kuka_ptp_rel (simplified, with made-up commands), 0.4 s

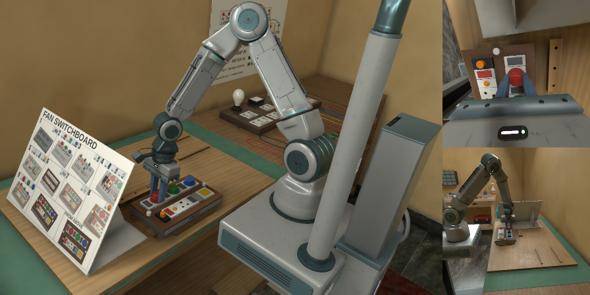R joints 6 37 41 127 -40 25 -24, 409 220 897, 0 14 -99, 100 -2 0, 27. Torso joints 563. Base. Camera -273 821 1578, 53 -69 -48, -75 -65 10

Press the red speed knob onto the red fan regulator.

PTP_REL {A1 -6.78, A2 0.30, A3 -3.16, A4 -3.41, A5 -0.75, A6 8.02, A7 3.77}
GRIP(0.0)
